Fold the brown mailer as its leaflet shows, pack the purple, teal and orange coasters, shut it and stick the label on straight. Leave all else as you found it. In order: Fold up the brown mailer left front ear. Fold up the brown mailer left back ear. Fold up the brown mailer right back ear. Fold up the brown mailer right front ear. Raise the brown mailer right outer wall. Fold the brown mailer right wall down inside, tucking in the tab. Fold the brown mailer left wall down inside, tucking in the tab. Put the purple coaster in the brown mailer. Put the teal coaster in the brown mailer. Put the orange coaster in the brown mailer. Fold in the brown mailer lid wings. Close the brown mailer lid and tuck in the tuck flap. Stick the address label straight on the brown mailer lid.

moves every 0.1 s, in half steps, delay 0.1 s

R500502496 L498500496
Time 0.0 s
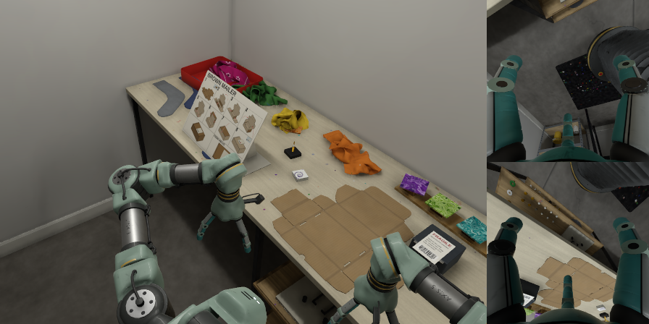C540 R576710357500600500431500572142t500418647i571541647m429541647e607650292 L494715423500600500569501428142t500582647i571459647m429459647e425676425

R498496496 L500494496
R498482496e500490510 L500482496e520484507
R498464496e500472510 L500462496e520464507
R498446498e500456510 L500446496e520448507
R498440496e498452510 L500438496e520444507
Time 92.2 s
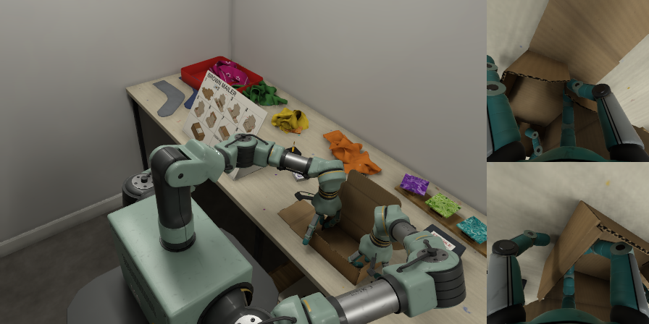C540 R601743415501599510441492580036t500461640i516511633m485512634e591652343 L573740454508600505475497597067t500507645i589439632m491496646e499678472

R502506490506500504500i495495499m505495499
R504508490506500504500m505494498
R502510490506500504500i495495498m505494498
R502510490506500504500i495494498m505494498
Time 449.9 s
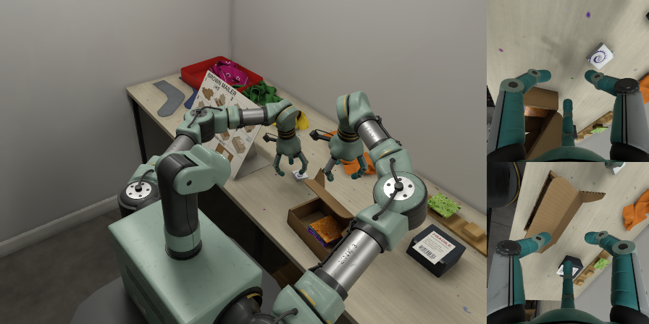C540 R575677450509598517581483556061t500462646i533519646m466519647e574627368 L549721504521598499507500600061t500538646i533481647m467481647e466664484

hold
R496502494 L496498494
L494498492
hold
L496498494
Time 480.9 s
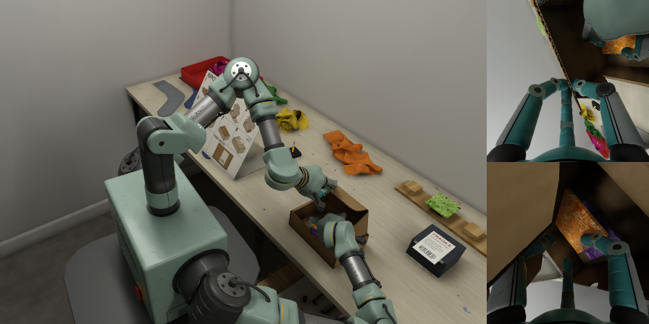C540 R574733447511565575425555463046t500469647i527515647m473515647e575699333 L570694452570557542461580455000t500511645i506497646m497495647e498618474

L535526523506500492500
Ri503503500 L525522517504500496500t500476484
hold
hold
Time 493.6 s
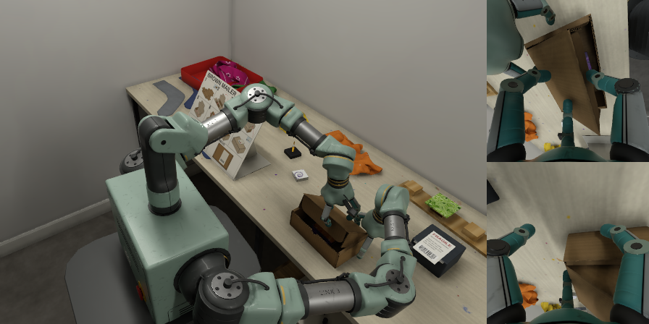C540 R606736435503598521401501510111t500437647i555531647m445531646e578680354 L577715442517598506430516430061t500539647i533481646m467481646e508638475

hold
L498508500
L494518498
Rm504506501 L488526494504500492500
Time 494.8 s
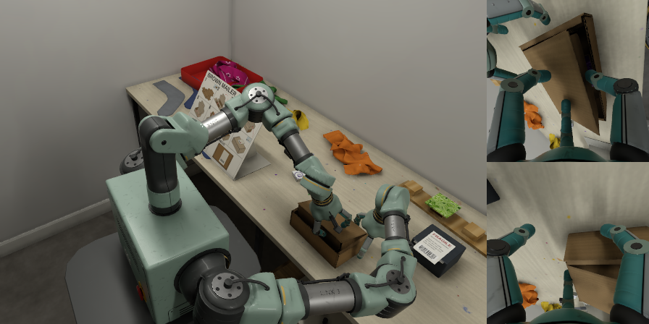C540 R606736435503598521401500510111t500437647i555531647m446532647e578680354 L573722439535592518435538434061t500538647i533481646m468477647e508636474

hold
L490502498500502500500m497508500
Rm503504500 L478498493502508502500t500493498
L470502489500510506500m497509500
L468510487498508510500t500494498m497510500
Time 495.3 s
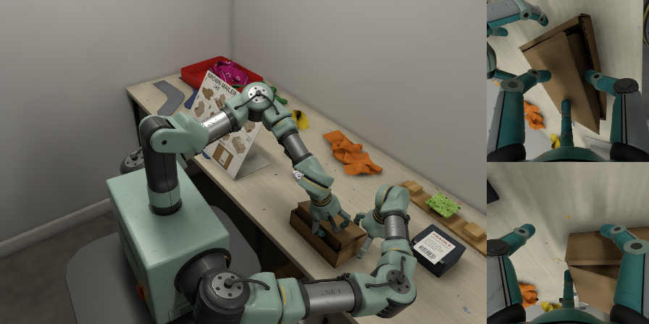C540 R606736435503598521401500510110t500437647i555531647m446533646e578680354 L573722439535592518434538435061t500538647i533481646m467477647e508636474

Rm502502500 L470522487492504514500m498510499
L474528485489500516500
Rm500501500 L478532487487500518500t500503501
Rm500500501 L482534489487500518500t500505502
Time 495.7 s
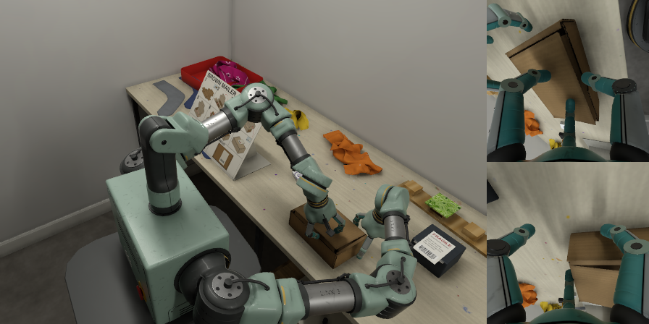C540 R606736435502598521400500509110t500437647i555531647m448534646e578680354 L568725436528595514429530437056t500532645i533481646m465486646e508637475

Rm499500500 L488528494490500514500t500506501
Rm499499500 L492518496
Rm499499500 Lt500502500
Rm499499500 L494506498498500502500m499500501
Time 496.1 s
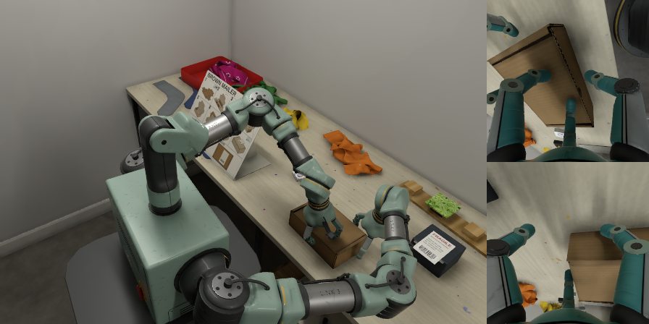C540 R605736435502598521400500509110t500437647i555531647m447533647e578680354 L566729435521597509427521435060t500538646i533481646m465486646e508641476

Rm499499500 Lm500500501
Rm499499500 Lm500499501
Lm500498501
hold
R508492494t500509500i493496500m507496500 L496496510494492498500t500492500i493504500m508500501
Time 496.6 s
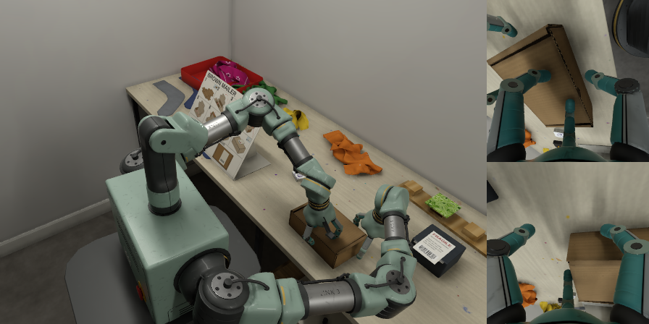C540 R605736434502598521400501509110t500437647i555531647m446532647e578680354 L566729435519598509427520435061t500539646i533481646m465485646e508641476

R528476487t500512500i490494500m510494500 L491478528488480494500t500488500i490506500m512502501
R539454469500498496500t500511500i490494500m510494500 L489460544482468491500t500488500i490506500
R526434449502488490500t500506500i490494500m510494500 L486450552480462491500t500489500i490506500m511505500
R505420426503480484500t500504500i489494500m510494500 L488454546480462493500t500494498i492505497m509505497
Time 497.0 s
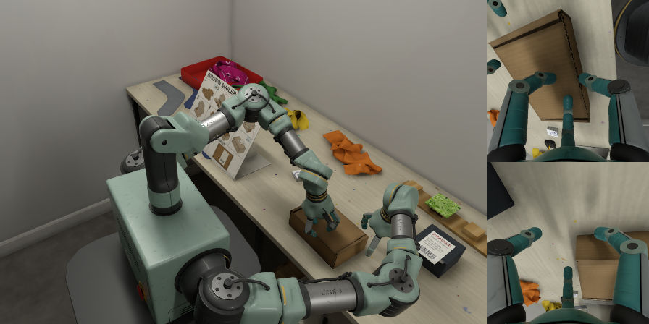C540 R610733433503598521400501509091t500447647i546527647m454527647e579678353 L565726439521598505434518427042t500528647i525485647m474486647e505641481

R489414412505472480500t500504500i490494500m510494500 L493464538480462495500t500498500i498501500m503502500
R491422414503470476500t500506500i490494500m510494500 L497476530478462497500t500496499i494503498m506503498
R501442426501468472500t500511500i490494500m511494500 L499484528478460499500t500486495i484509492m516509492
R516468449499468470500t500512500i489494500m511494500 L501488526478460501500t500498499i498501499m503502499
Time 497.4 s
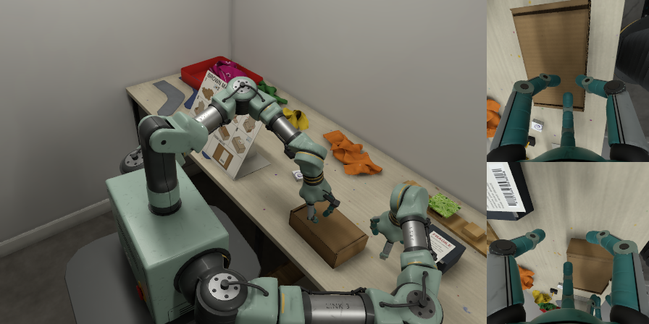C540 R611718419511596524401512495070t500452647i535520647m465521647e581670336 L564719446524597498453510412028t500522646i519489646m481489646e497640490

R527490465497470468500t500512500i490494500m510494500 L501490526478462501500t500491497i489507495m512507495
R535508477497470468500t500512500i495498500m505497500 L501492524476462501500t500507504i509495505m491495505
R541518485497472466500i498499500 L501494520476462501500
R542526491497472466500t500507498i490494496m510494496 L501494518476462501500
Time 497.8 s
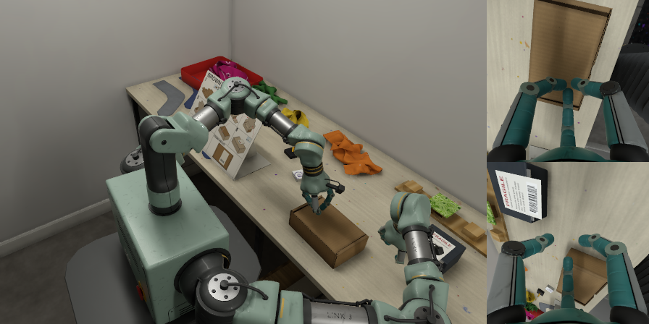C540 R617715411526593527409533474042t500469647i524514647m476514647e581668326 L565717451525596489478495403012t500516645i512493643m489494644e492643496

R544530495497472464500t500503500i498499500m502499500 L501494518478462501500
R546532496497472464500t500507498i492495497m508495497 L501498518478462501500
R548534496497472464500t500515495i485491492m516491492 L501496518478462501500
R538528497497478470500t500502500i499499500m501499500 L501498518476462501500
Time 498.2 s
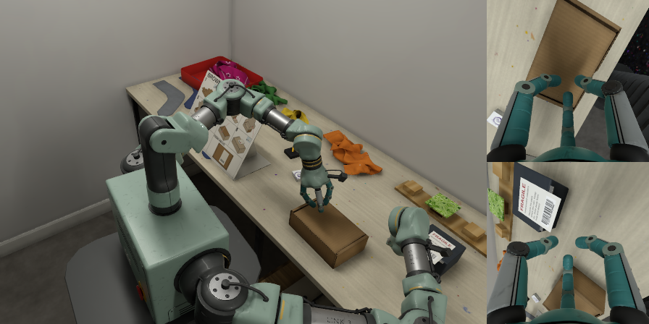C540 R626720410540586531424550459028t500476645i518510645m482510645e580671323 L566716454527595482501481402026t500521647i518490646m482490646e489647500

Rt500496502i507504503m493504503 L501498518476464501500
R504504500 L503498518476464501500
L501498518476462501500
L501496516476462501500
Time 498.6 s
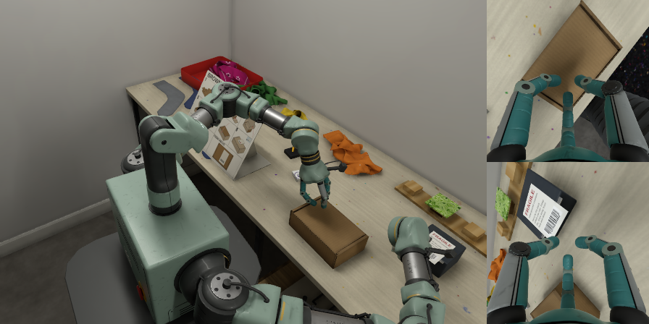C540 R630723410546582533433557453032t500475646i520511646m480512646e579674321 L567715457531592475523467408026t500521647i518490646m482490647e485651503

L501496518478462501500
L501498516478462501500
L503498518478462501500
L501498516476462501500
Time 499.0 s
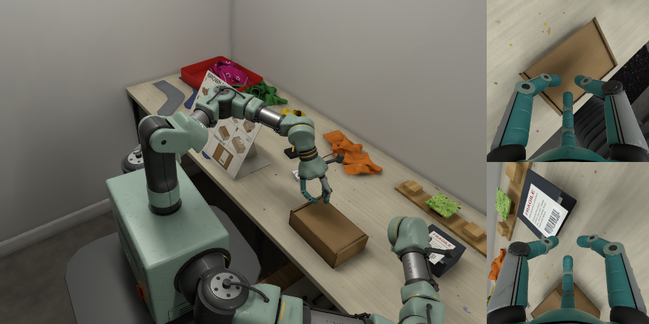C540 R630723410546582534433557453034t500475647i522512646m479513647e579675321 L569714460537588471544456422026t500521647i518490646m482490647e481655506

L501496516476462501500
L501496516476462501500
L501498516478464501500
L502498512482470499500
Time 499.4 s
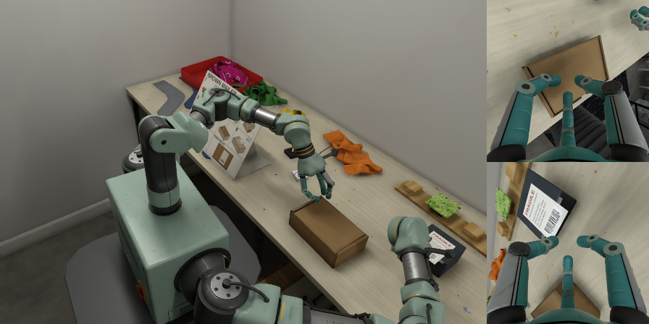C540 R630723410546582534433557453034t500475647i522512646m479513647e579675321 L570714463543584467560446442026t500521647i518490646m482490647e477659509

L500500506490482500500
hold
hold
hold
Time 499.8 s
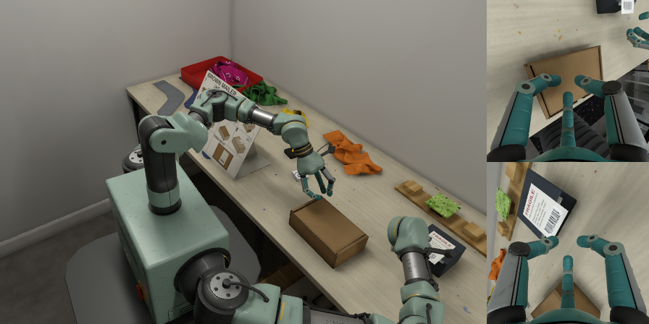C540 R630723410546582534433557453034t500475647i522512646m479513647e579675321 L571714465547582467566443452026t500521647i518490646m482490647e475661510

hold
hold
R498498498
L496500496
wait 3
R510524508506498490500
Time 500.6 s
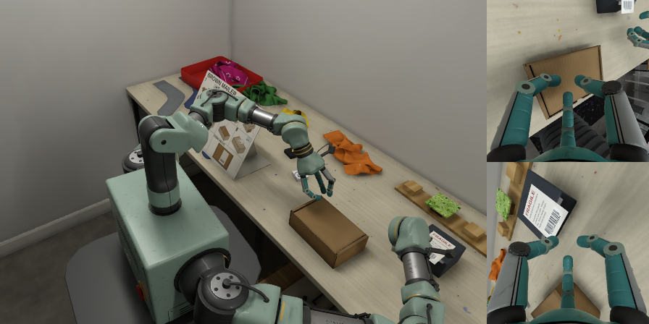C540 R630722410546582534433557453034t500475647i522512646m479513647e579674321 L571714464547582467566443452026t500521647i518490646m482490647e475661510

R523546517511498484500
R535556525513498482500
R541538529510500486500
R541518531
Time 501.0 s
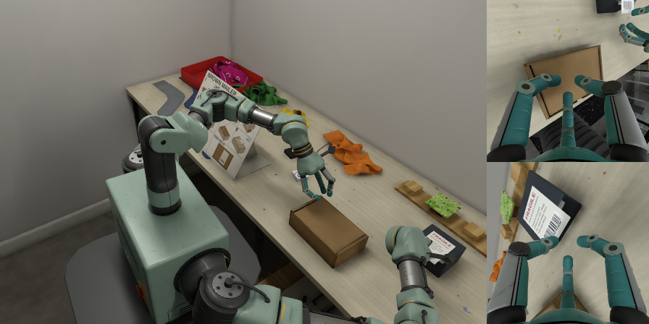C540 R635729413552576538438565455034t500475647i522512646m479513647e579680322 L571714464547582467566443452026t500521647i518490646m482490647e475661510

R535506529
R523500519
hold
R498498502
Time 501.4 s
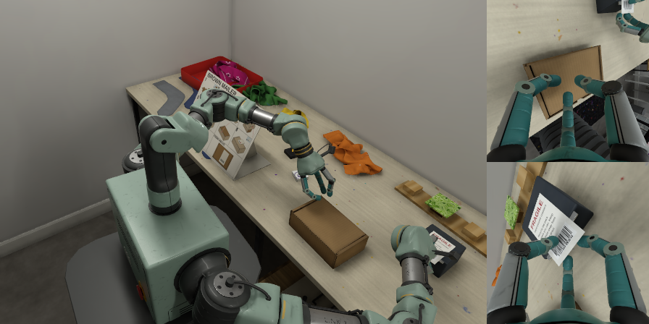C540 R642731418554574539439567457034t500475647i522512646m479513647e579683328 L571714465547582467566443452026t500521647i518490646m482490647e475661510

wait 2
Rt500504500i497498500m503498500
Rt500505500i496498500m504497500
R496498498t500505500
Rt500505500i496498500m504497500
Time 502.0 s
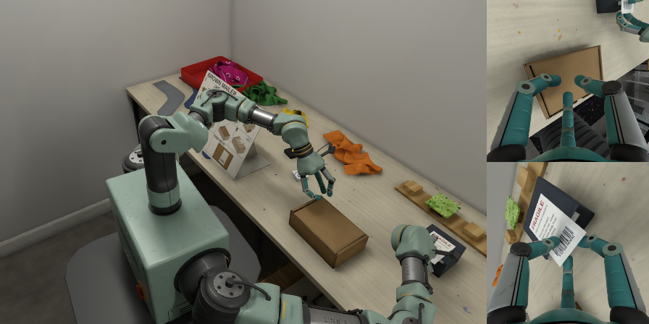C540 R642731418554574540440567457032t500477647i521512646m480512647e579683328 L571714465547582467566443452026t500521647i518490646m482490647e475661510

R496498498t500505500i496498500m504498500
Rt500505500i496498500m504498500
Rt500501500i496498500m505498500
Rt500499500i496498500m505498500
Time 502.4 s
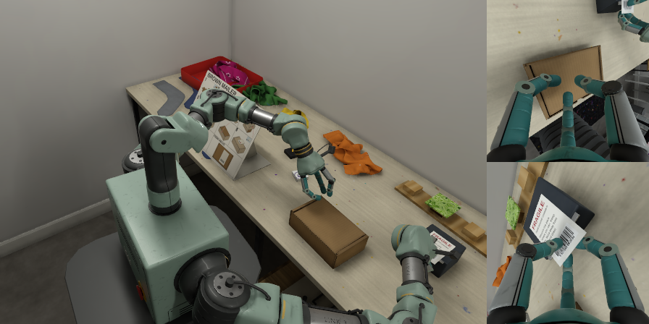C540 R642730418554574540440567457021t500482647i516509646m484509647e579683328 L570714465547582467566443452026t500521647i518490646m482490647e475661510

Ri496498500m505497500
Ri496497500m505497500
Ri496497500m505497500
Ri495497500m505497500
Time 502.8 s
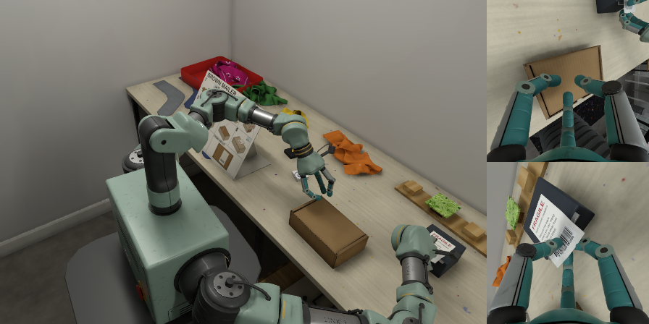C540 R642730418554574540440567457014t500482647i512507647m489506647e579683328 L570714465547582467566443452026t500521647i518490646m482490647e475661510

Ri495497500m505497500
Ri495497500
Rt500502499i498499498m502498498
Rt500507497i492496494m508495494
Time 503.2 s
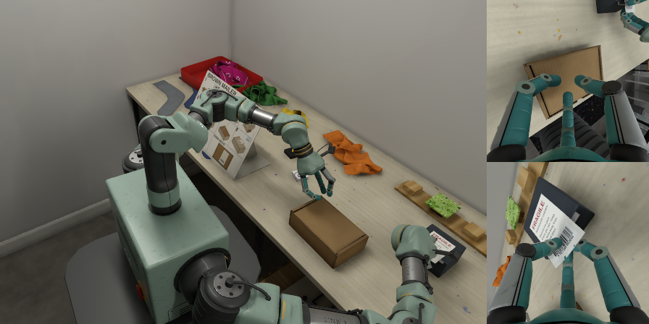C540 R642730418554574540440567457007t500482647i508505648m494504648e579683328 L570714464547582467566443452026t500521647i518490646m482490647e475661510

Ri493496495
hold
R496500498
R496500498
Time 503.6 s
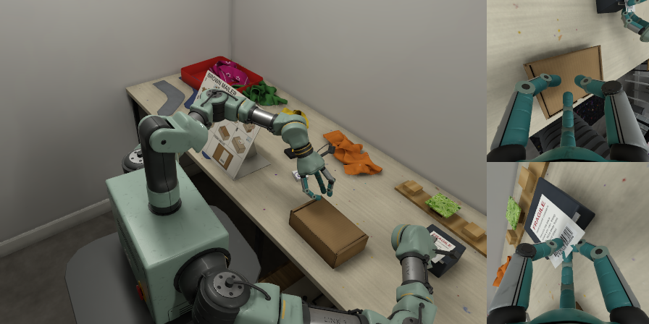C540 R642730418554574540440567457004t500483646i507503646m495502646e579683328 L570714465547582467566443452026t500521647i518490646m482490647e475661510

R496498498
hold
R496498498i493497497m508497496
R496498498
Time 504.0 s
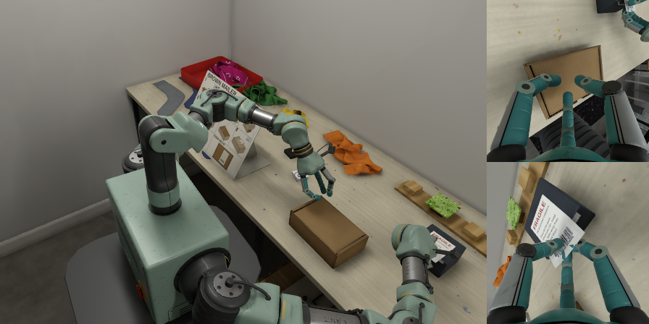C540 R642730418554574540440567457004t500483646i507502646m495501646e579683328 L570714465547582467566443452026t500521647i518490646m482490647e475661510

Ri493498497
R496498498m507498496
hold
Rt500505498i493498496m508497496
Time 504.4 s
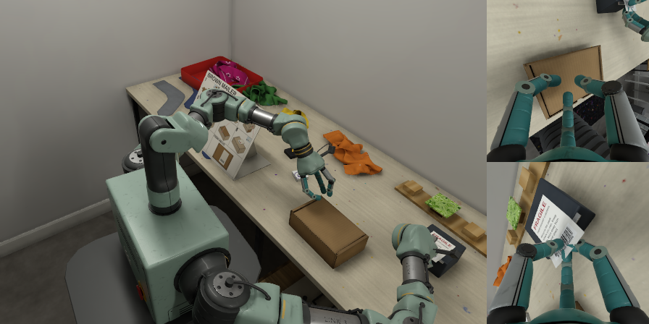C540 R642729418554574540440567457003t500484646i507502646m495501646e579682328 L570714465547582467566443452026t500521647i518490646m482490647e475661510

Rt500506498i492497495m509497495
Rt500507497i491497494m510496494
Ri490496494m511496494
R494500498t500507497
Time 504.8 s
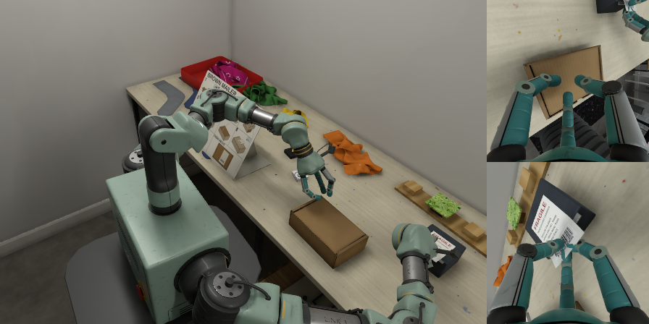C540 R642729418554574540440567457002t500485646i506502645m495501646e579682328 L570714465547582467566443452026t500521647i518490646m482490647e475661510

Rt500506497i491497495
Ri491497496m510497495
Rt500505498i492498496m509497495
hold
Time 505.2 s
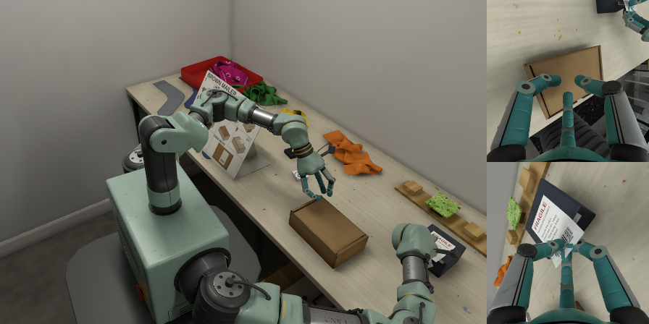C540 R642729418554574540440567457002t500485646i506501645m495500646e579682328 L571714465547582467566443452026t500521647i518490646m482490647e475661510

R494498498t500504499i494499497m508498497
R492486496m508498496
R488472494t500504498
R484454489t500505498i493498497
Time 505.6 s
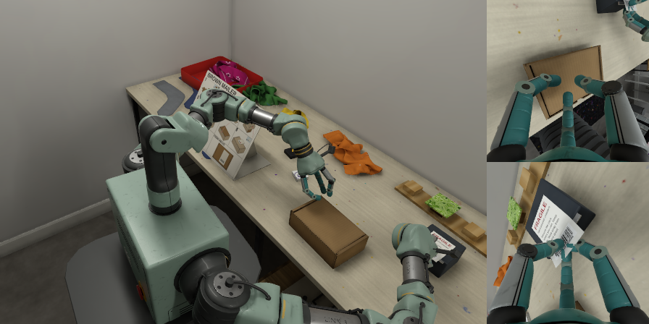C540 R642729418554574540440567457002t500485646i507502646m495500646e579682328 L571714465547582467566443452026t500521647i518490646m482490647e475661510

R478440487
R480428487i492498496m509498496
R480424487t500504498i490497495m510497495
R484416489t500505498i489496494m511496494
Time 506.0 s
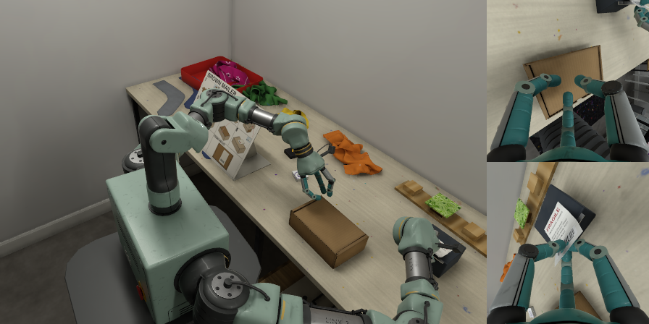C540 R639720416554574540440567457000t500487645i507502646m495500646e580677325 L570713464547582467566443452026t500521647i518490646m482490647e475661510

R480414493t500506498i488496494m512495493
R458426507t500507497i487495493m513495492
R427448522t500507496i486494492m515494491
R399474535t500508496i485494491m516493490
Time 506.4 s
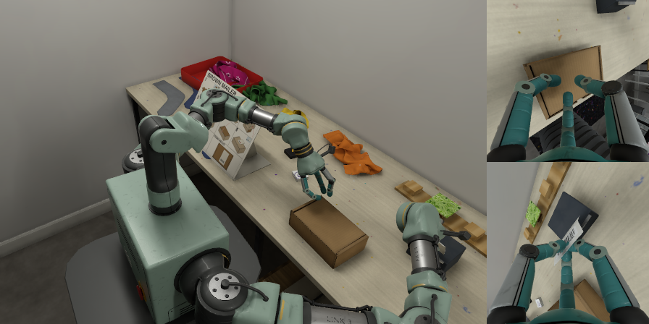C540 R636705415554574540440567457000t500488645i506501646m495500646e580669323 L571714465547582467566443452026t500521647i518490646m482490647e475661510

R384488544500502500500t500509495i484493490m517493489
R376498548t500510495i483493489m518492488
R376498548
R374502548500502500500
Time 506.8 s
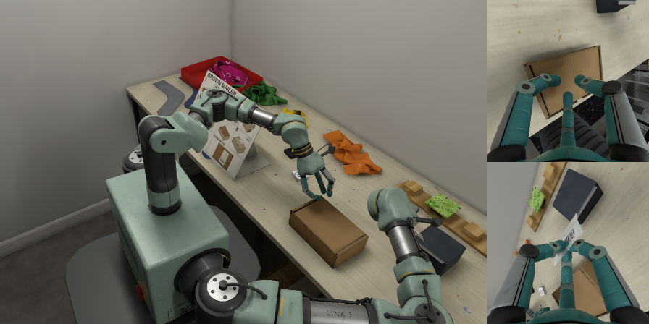C540 R618702422555574539440567457000t500488645i506501646m495500646e581666327 L570714464547582467566443452026t500521647i518490646m482490647e475661510

R376498548e499466582
R374500548500502500500e495444588
R376498548e489436596
R374500548498502502500e480434605
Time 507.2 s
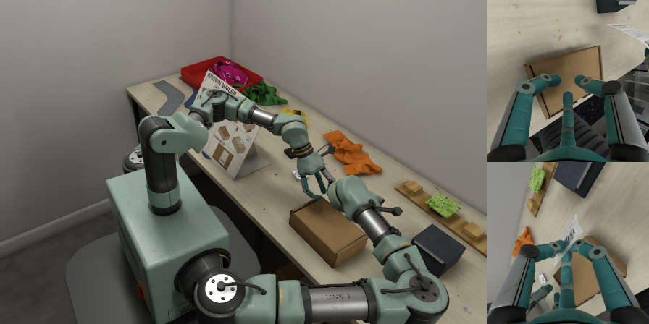C540 R597702431555574539439568458000t500489645i506501646m496500646e581659339 L571714465547582467566443452026t500521647i518490646m482490647e475661510

R380504544e476446603
R407520535e477466587
R437536524e484494563
R470534513500500500500e493510536
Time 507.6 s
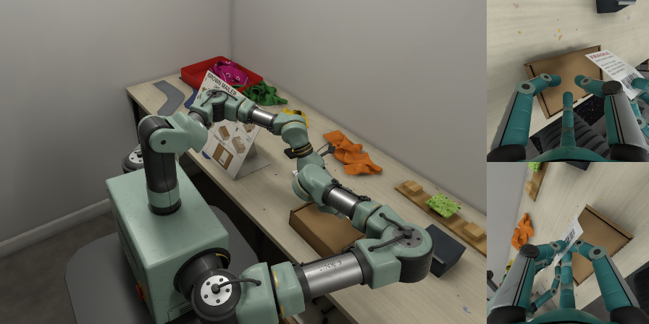C540 R578702438555574538439567458000t500489645i506501646m496500646e577646356 L570714465547582467566443452026t500521647i518490646m482490647e475661510

hold
hold
hold
hold
